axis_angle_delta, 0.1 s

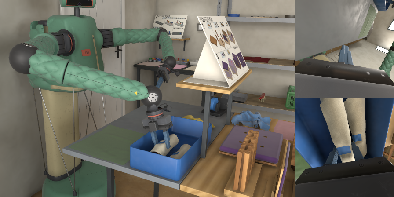R 875 -453 870, 27 0 -96, 96 0 27, 41. L 543 186 940, -3 -77 -64, -2 -64 77, 0. Base. Camera 1311 -1423 1385, -44 85 -28, 88 47 2

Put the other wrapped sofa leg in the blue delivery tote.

right position: 0.6 0.0 -1.8; rotation: -0.03 1.00 0.00 2.3; gripper: 3.1
left position: 0.0 0.0 0.0
base: 0.0 0.0 0.0
